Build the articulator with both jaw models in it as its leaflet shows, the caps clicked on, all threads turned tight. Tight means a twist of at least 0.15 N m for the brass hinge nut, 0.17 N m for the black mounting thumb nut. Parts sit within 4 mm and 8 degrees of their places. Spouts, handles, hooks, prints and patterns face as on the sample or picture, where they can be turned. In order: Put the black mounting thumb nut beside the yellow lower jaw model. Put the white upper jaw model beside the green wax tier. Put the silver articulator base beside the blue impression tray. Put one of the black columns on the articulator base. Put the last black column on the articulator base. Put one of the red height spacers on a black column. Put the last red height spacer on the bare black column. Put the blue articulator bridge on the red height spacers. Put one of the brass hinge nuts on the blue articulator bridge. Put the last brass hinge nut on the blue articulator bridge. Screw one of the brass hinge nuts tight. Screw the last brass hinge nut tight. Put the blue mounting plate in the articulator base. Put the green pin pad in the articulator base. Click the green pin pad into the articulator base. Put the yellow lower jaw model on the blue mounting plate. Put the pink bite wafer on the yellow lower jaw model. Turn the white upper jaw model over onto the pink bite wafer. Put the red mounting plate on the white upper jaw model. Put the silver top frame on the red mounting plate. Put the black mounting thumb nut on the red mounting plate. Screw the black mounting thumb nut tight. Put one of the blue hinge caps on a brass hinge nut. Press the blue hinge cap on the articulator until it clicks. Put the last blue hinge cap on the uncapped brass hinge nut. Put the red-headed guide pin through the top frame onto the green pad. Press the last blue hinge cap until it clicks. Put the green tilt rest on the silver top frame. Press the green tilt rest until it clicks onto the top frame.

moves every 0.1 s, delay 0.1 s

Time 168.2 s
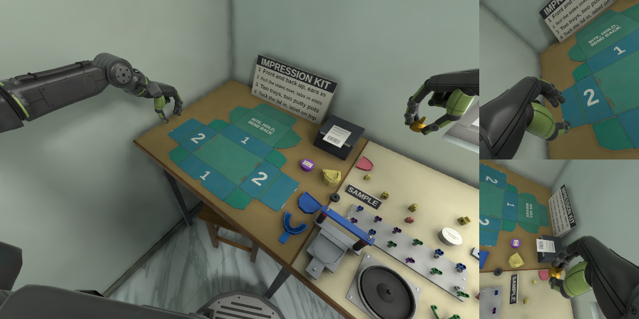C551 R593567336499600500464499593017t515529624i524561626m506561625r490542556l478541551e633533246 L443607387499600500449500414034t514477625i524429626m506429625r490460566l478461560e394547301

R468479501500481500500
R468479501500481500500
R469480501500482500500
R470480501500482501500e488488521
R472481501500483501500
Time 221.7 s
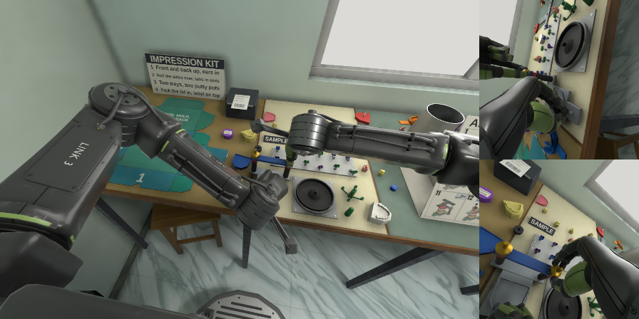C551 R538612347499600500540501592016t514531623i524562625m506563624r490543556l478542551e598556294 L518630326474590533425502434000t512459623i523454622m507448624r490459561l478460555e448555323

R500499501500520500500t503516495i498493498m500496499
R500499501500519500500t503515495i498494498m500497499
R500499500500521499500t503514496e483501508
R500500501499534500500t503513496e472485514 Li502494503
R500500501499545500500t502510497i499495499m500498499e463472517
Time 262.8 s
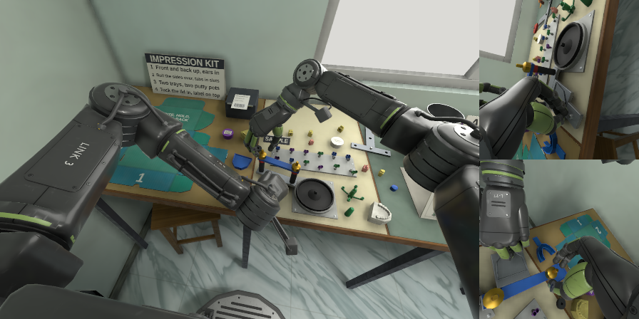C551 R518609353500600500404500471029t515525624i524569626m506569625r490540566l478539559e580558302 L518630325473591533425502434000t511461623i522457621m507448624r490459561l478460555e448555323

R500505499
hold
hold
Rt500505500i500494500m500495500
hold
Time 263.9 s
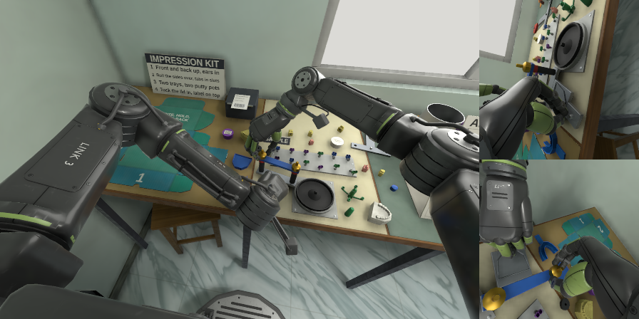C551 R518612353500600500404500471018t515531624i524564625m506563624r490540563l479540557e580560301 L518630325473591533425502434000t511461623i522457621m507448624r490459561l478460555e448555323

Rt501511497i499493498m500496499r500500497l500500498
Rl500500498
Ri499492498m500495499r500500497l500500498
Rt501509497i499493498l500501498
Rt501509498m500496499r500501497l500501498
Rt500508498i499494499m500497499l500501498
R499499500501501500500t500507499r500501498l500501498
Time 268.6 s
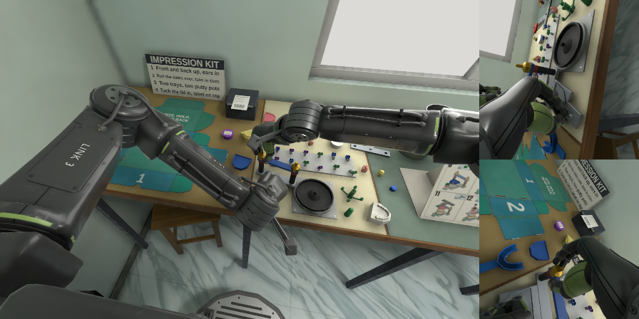C551 R518613352502600499440502580026t515526625i524568626m506568626r490541562l479538557e596548296 L518631326473591533425502434000t511461622i522457621m507448624r490459561l478460555e448556323

R500499501500468500500r500500502l500500501
R500499501501467500500r500500502l500500501
R499499500500465501500e492528503
R499499500500464501500e485534505
R499499500501459500500r500499501e474531509
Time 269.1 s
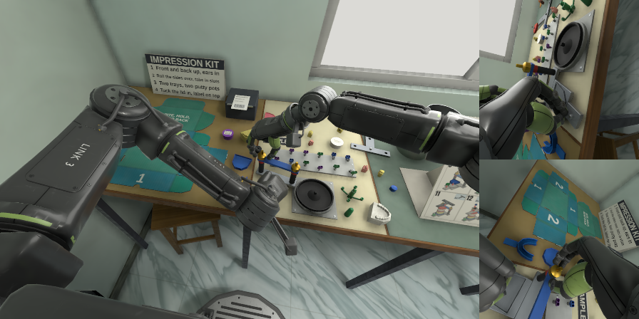C551 R518612353501600500407501536026t515526625i524568626m506568626r490541565l478539560e595554296 L518631326473591533425502434000t511461622i522457621m507448624r490459561l478460555e448556323

R500499500501452500500
R499500499500461500500t500503499i500498499m500498499
R499499499500482500500t501511497i500494498m500494498r500500499l501501498
R500499500501508499500t501504499i500498499m500498499r500500501l501500500
R501499500501533499500t501511497i499495499m500495498r500500498l501501498
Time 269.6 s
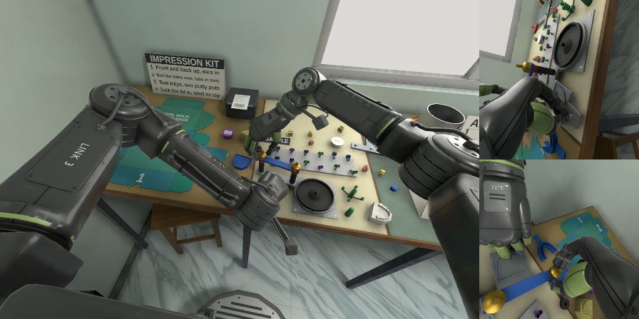C551 R518612352500600500404500472021t515529624i524565625m506565625r490540565l478539560e581562301 L519630325473591533425502434000t511461622i522457621m507448624r490459561l478460555e448556323

R500499499500545500500t502519494i499491498m499492497r500500497l500500497e537494485
R500500498500543500500t502522492i498489497m499490496l501500497
R499499499500540500500i498488497r500500497l501500497
R498499499500538500500t503520493m500491497r500500497
R498499499500537500500i498487496l500500498e507491497
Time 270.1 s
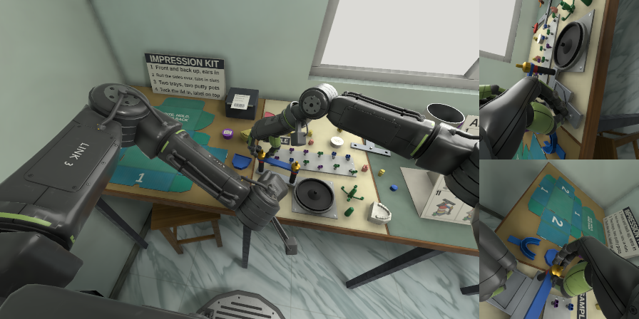C551 R518612353502600501412501548015t514533623i524564625m505562624r490540562l479539556e597557294 L518630326473591533425502434000t511461622i522457621m507448624r490459561l478460555e448555323

R499499499499537500500t503519493i498489496m500492497r500501497l500500498
R499500500499539500500t503517494i499490497m500493497l500500498
R498499500500544500500t503515495i499492498m500495498r500501497l500501498
R498499500500547500500t503514496
R498499501500551499500t503513496i498493498m501496499r500501498l500501499
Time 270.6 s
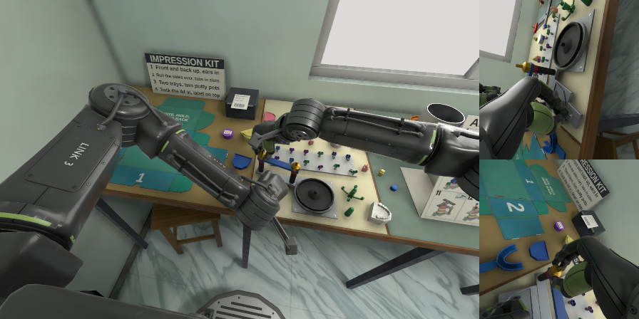C551 R518612352501600500460501592015t514532623i524563625m505562624r490541558l479540553e595556296 L518630326473591533425502434000t511461622i522457621m507448624r490459561l478460555e448555323

R499499501499554499500t503512496l500501499
R499499501500556499500t503512496i499494498m500497499r500501499e455506516
R499499501500556499500t503511497i499495498m500498499r499501499l500501499
R499499501499557499500t504513497i499496499e448499512
R499499500499552499500t503510497i499497499e450483511 Li504489505
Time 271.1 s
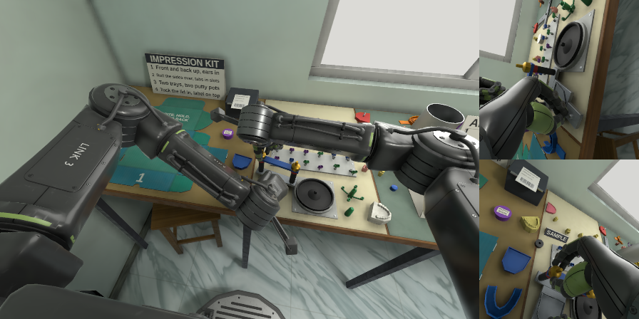C551 R518612353500600500555500583017t514530624i524562624m506562624r490542556l478541551e575561303 L518630326473591533425502434000t511461622i522457621m507448624r490459561l478460555e448556323

R499499500499531499500t501504499i500499500m500499500r501500500e470482506
R500498501499506500500t500499500i500501500m500501500
R501499501499478500500t501497500i500502500m500502500 L496511498
R501500500500456500500t501498500l500499501e536489496
R501500498499446500500i500501500
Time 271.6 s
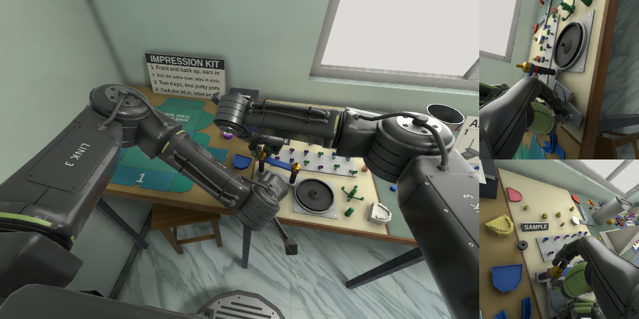C551 R518612353500600500580500560021t513528624i524564625m506564624r491542556l478542551e566555305 L519631326473591533425502434000t511461622i522457621m507448624r490459561l478460555e448556323

R501499498499444500500
R500499499499444501500e548493484
R500500499499445501500i500501500m500501500r500498502l501500502
R501500499500450501500t501500500r499499504l501499504e533494485
R501500499500455501500m500502501e523490489 Li505488505
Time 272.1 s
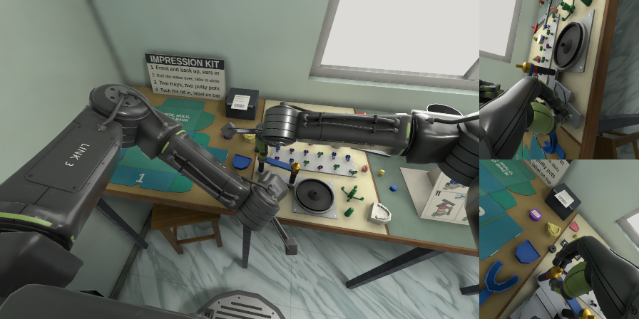C551 R517613353501600499489501599023t514527624i524565625m506565624r491542556l478541552e589550299 L518631326473591533425502434000t511461622i522457621m507448624r490459561l478460555e448556323

R500499500500459501500t501499501i500501501r499501505l500499504
R500499501500464501500
R500500501500466500500t500499500r500500502
R500499501500466500500r500500502l501500502
R499499501500466501500
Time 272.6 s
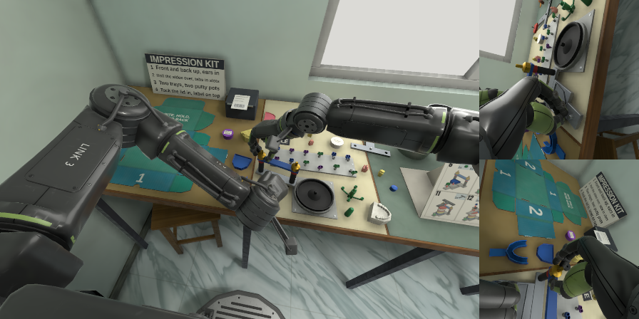C551 R518613353502600500424501565025t515526625i524567626m506567625r490542563l478539557e596548295 L518631326473591533425502434000t511461622i522457620m507448624r490459561l478460555e448556323

R500498500500465501500i500501500m500501500r500500502e491527503
R499498500501463500500e482533506
R499499500501457500500r500499501l500500501
R500500500500452500500r500499501
R499499499500465501500
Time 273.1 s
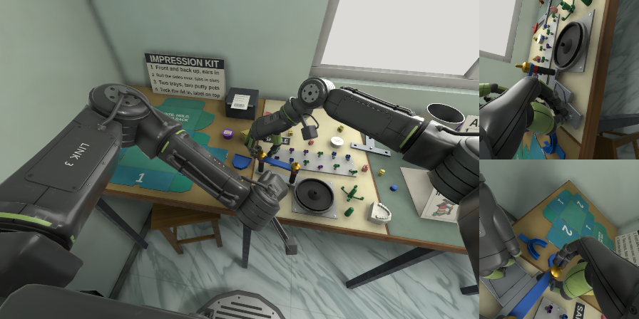C551 R518612353501600501400501501026t515526624i524567626m506567625r490541565l479539559e588561298 L518630326473591533425502434000t511461622i522457620m507448624r490459561l478460555e448556323

R498499499500486500500
Rr500500501 L495510497
hold
hold
hold
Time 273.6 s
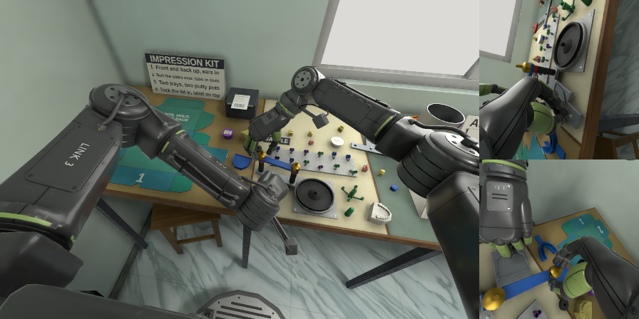C551 R518612353500600501404500470026t515526624i524568626m506567625r490540566l479539560e580562301 L518630325473591533425502434000t511461622i522457620m507448624r490459561l478460555e448556323

R500500499501502500500t500504500i500495500m500495500
R500501499501506499500
R501501499500523499500
R501500499499541499500t501504499i499497499m500499499r500500499l500500499
R501499499500545500500t501510497i499494498m500497498r500500497l500500497
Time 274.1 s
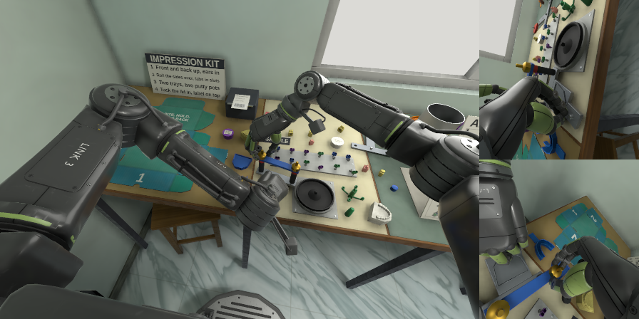C551 R518613353502600501400502495020t515529624i524564626m506564625r490540566l479539560e585562299 L519630325473591533425502434000t511461622i522457620m507448624r490459561l478460555e448556323

R500499499501542500500t502514496i499492497m500494497l501500497
R500499500500540501500t502514496i499491497m500492497r500500497
R499499500500538501500t502514495r500500497l501501498
R499499500500537500500t501512496i498493498l501500498
R499499500500538499500t500508497i499495498m500495498r500500497l500500498
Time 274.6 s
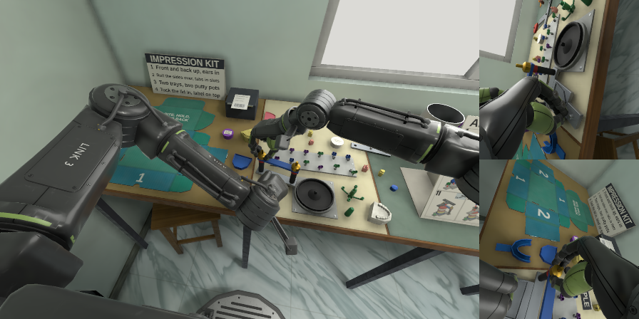C551 R518613352501600500424501565016t515532623i524563625m506564625r490540562l479540556e597558294 L518630326473591533425502434000t511461622i522457620m507448624r490459561l478460555e448556323

R499499500500541500500t500510497i499494498m500494498r500500497l500500498
R500499500500545500500t501512497i499493498l500500498
R500499500500549500500t501515496i498492498m499492497r500501497l500501498
R499499501500553499500t501515495l500501498
R500499501500555499500t501513496l500501498 Li504489505
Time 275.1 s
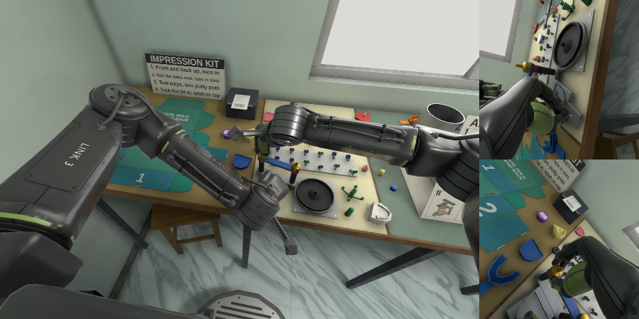C551 R518613352500600499497501600016t515532624i524563625m506563625r490541558l479540553e591558298 L518630326473591533425502434000t511461622i522457620m507448624r490459561l478460555e448556323

R500499501500556499500t501514496i499493498m500493498r500501499e452507515
R500499500500556499500l500501499e451504512
R500499499500555499500t501512497i500496499m500496499r499501499e451489511
R500498499500542499500t501506498i500498499m500498499e463480508
Rt501500500i499500500m499500500r500499500l500499500
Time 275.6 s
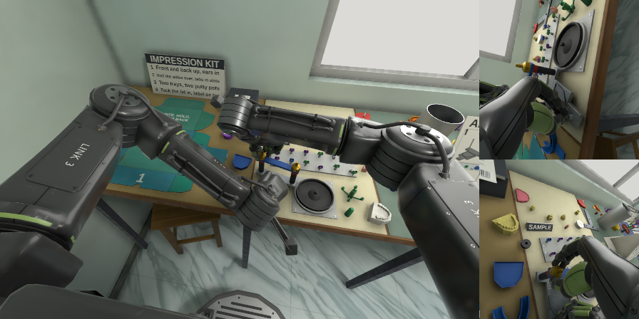C551 R517613352500600499584501555017t514530624i524562625m506563625r490542556l478542551e566560305 L519631325473591533425502434000t511461622i522457620m507448624r490459561l478460555e448556323

R501498500500491500500t500498500i499502500m500502500
R501499500500464501500t500497500i499503500
R501499499500449501500i500502500e543488494
R501500498500445500500
R501500498500444500500e547492486
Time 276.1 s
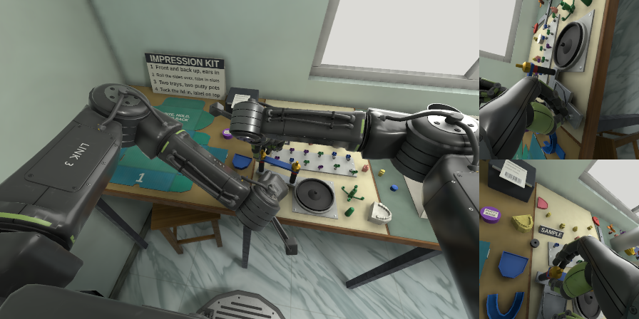C551 R518612353500600499550500586023t514527624i523565625m506565625r490541557l478541551e573553304 L518630325473591533425502434000t511461622i522457620m507448624r490459561l478460555e448555323

R500500499499443501500i500501500m500501500r500500502l501500501
R500499499500446501500i500502500r500500504l501499503e537495484 Lt502497499
R500499499500452501500m500502500r500499504e527492487
R499499499500456501500r500498503e518489491
R499499500500460501500r500500502l500500502 Lt501497500
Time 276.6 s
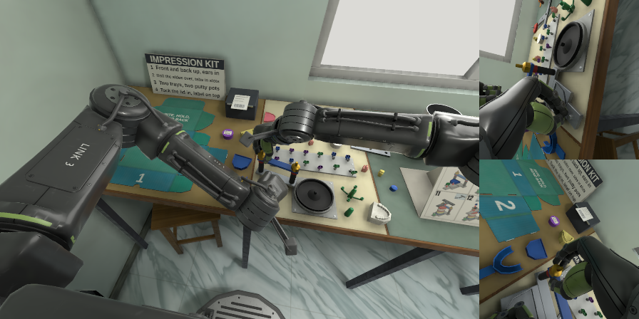C551 R518613352502600499456502590025t514527624i523567625m506566625r490540560l479540554e593550297 L518631325473591533425502434000t511460622i522457620m507448624r490459561l478460555e448556323

R500499500500464501500r500500502
R500499501500466501500t500499500r500500502
R500499501500466501500r500500502l500500502
R499499500501465501500r500500502e493529502
R499499499501464501500e487537503
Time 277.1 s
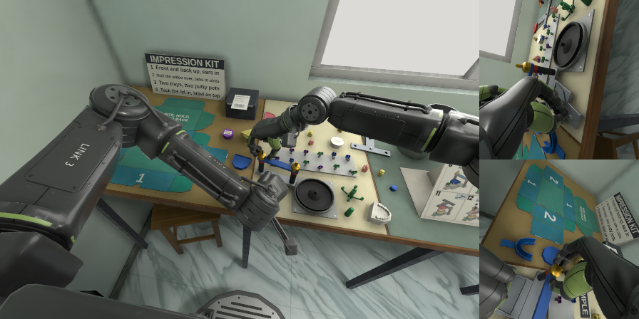C551 R518613353502600500410502543026t515526624i523567625m506567625r490540563l478540556e596551296 L518631325473591533425502434000t510460623i522457620m507448624r490459561l478460555e448556323

R499499499500460500500r500500502l500500502e474534508
R500499500500453500500
R499500500501459500500t500504500i500496500m500496500l501499502
R499499500501480500500i500501500
R500499499500506500500
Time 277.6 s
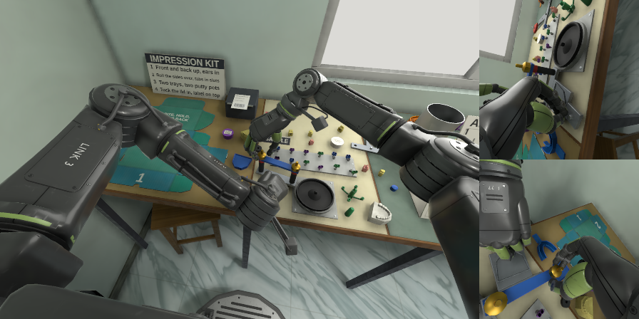C551 R518612353501600501404501473023t515528624i523566625m506565625r490540566l479539559e582564300 L518630325473591533425502434000t510460623i522457620m507448624r490459561l478460555e448556323

R501500499500530499500t501500500i500499500m500501500
R501500499500544499500t501507498i500493499m500497499r500501498l500501499e536497485
R500499499500544500500t502513496i499491498m500494497r500500497l500500497
R499499499500540500500t502516495i499490497m500491497
R499499499500538500500t502518494i499490497m500490496r500500497l501500497
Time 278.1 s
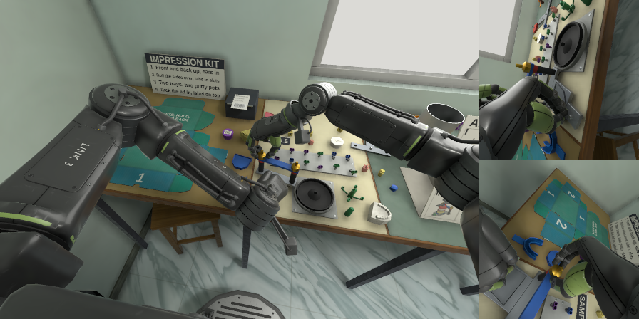C551 R518613353502600500406502533017t515532623i524564625m506564625r490540564l479539557e593563296 L518630325473590533425502434000t510460623i522457620m507448624r490459561l478460555e448556323

R499499499500538500500t502520493i499489497r500500497
R499499499500539500500t503520493m499490496l501501498e502498499
R499499499500541500500t503519493i498490497m499491496r500500497l500500498
R499499500500544500500t503517494i498491497l500500498
R499499500500546500500t503514495i498492497m500493497r500501497l500500498
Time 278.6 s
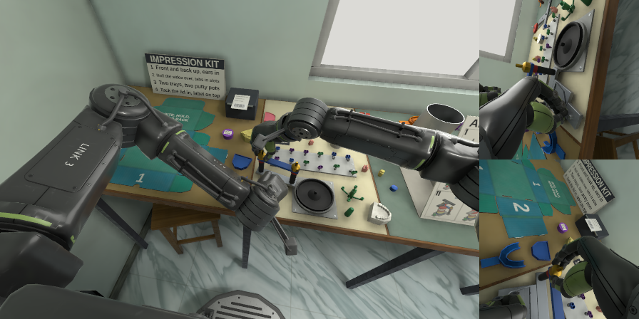C551 R518613352501600499453501588016t515532623i524564625m506563624r491540560l479540554e597560294 L518631325473591533425502434000t510460623i522457620m507448624r490459561l478460555e448556323

R499499501500550499500t502513496m500494498l500501498
R499499501500554499500t502513496i499493498r499501498e461504517
R499498501500556499500m500495498r499501499
R499498501500556499500l500501499
R499499501500556499500r500502499e450492513
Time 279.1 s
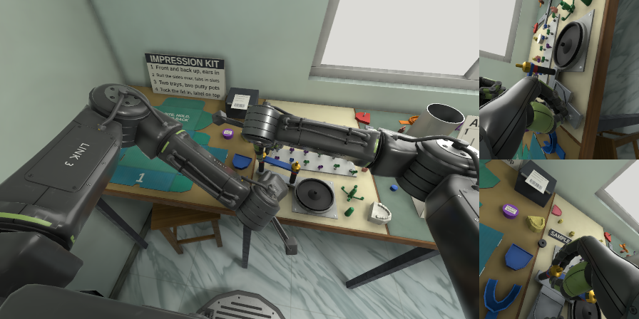C551 R518612352500600499547501588017t515531624i524563625m506562624r490541557l479541552e580563301 L518630326473591533425502434000t510460623i522457620m507448624r490459561l478460555e448556323

R500499501500552499500t501511497i499496499m500497499r500501499e453478512
R500498501500532499500t501504499i500499500m500499500r500499500
Rt501499500i500501500m500501500l500499501e490493502
Rt501498500i500503500m500502500
hold
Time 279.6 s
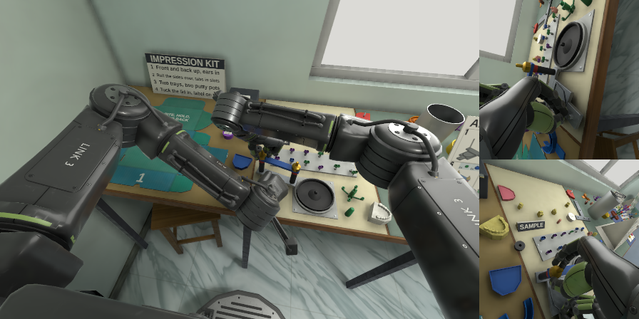C551 R518612353500600500588500547020t514529624i524563625m506563625r490541557l478541551e562559305 L519630325473591533425502434000t511460623i522457620m507448624r490459561l478460555e448556323

R500499500500499500500i500502500
R500499499500495500500e506492500
R500500499500476501500e522486499
R500500499499455501500t501500500
R501500499499446500500
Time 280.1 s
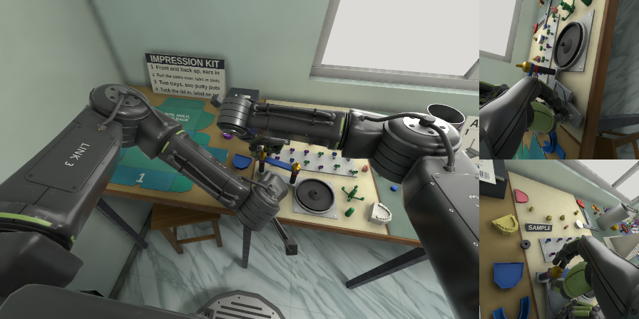C551 R518612353500600499566501575023t515528624i524566625m506565625r490540557l478540552e571554304 L519631325473591533425502434000t511460623i522457620m507447624r490459561l478460555e448556323

R501500499500445500500
R501499499500445501500
R500499499500446501500e542496483
R500499499500450501500m500501500r500500502l501500501
R500500499500454501500t499500500
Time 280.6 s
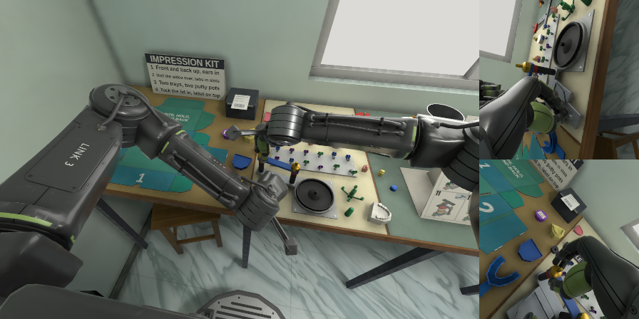C551 R518613352502600499480501598023t516528624i524566625m506565625r490540557l478540552e590552299 L518631326473591533425502434000t510460623i522457620m507448624r490459561l478460555e448556323

R500499500500458501500l500500502
R500499501500462501500r500500502
R500499501500465501500
R500499501500465501500
R500499500500464500500l501499501
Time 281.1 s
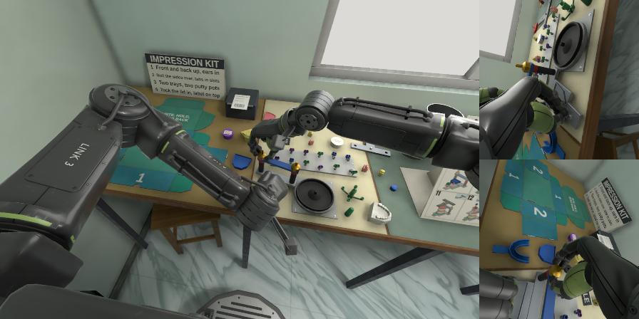C551 R518613353501600500419501559024t515527624i524566625m506566625r490540560l478540554e597552295 L518631325473591533425502434000t510460623i522457620m507448624r490459561l478460555e448556323

R499499500501463500500e486524505
R499499500501460500500e477532507
R500500499500455500500
R499499499500454500500
R499499499500471501500
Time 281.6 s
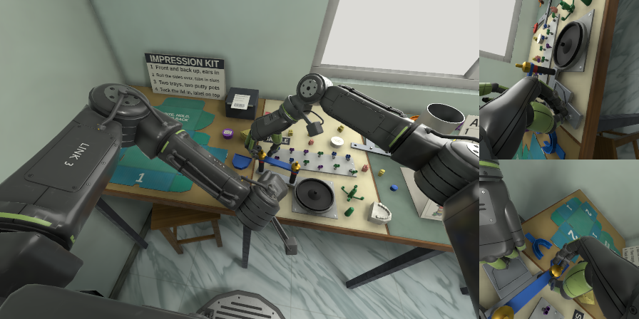C551 R518612353501600501402501479024t515527624i524566625m506566625r490540560l479539555e582564300 L518630325473591533425502434000t510460623i522457620m507448624r490459561l478460555e448555323

R499499499500490500500
Rt500499500i500501500r500500502l500500502
Rm500501500
Rr500499503
Rm500500501r500500504l501500503
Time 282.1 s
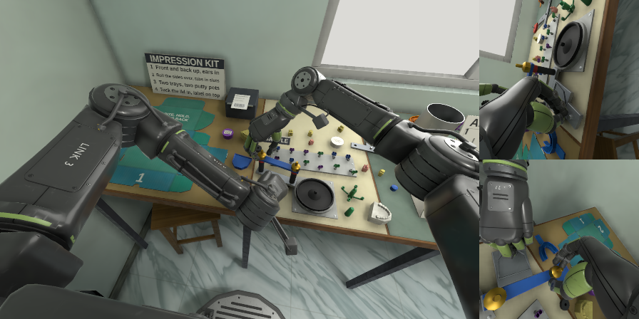C551 R518612353501600501404501471025t515527624i524567625m506567625r490540562l478539557e580563301 L518630325473591533425502434000t510460623i522457620m507448624r490459561l478460555e448556323

R500500501500501500500t500504500i500497500m500496500
R500500501500503500500m500496500
R499500500500516500500i500497501l500500501
R500500500500535500500i499500500
R501500499500544500500t501511497i499496499m500495498r500500498l500500498
